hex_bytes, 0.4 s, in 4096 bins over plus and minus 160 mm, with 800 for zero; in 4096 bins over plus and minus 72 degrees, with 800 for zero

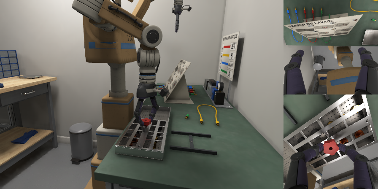R 21 260 609, 0 100 0, -71 0 -70, 30, tips 0 -24 146, 0 23 146. L 237 -139 1245, 0 100 0, -16 0 -99, 126, tips 0 75 146, 0 -74 147. Base. Camera 1218, 0 25 97, 100 -1 0

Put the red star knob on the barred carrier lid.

7F8805803805808CF8E128008307E68007CF7CC7FC8017FF800800800000800800800800800800800800800
